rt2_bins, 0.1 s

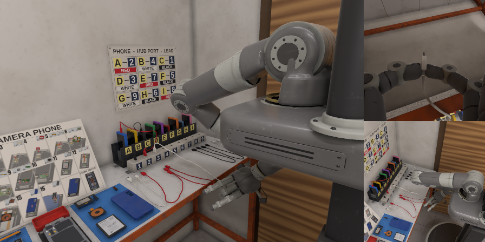R 351 -157 701, 64 27 -72, 0 94 34, 2, tips 0 -15 157, 30 110 169, 0 10 159, -30 124 157. Base. Camera -108 535 1267, 68 -68 -27, -72 -70 -4

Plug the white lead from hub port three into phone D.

0 128 128 136 128 128 128 255 128 128 128 128 128 128 128 128 128 128 128 128 128 128 128
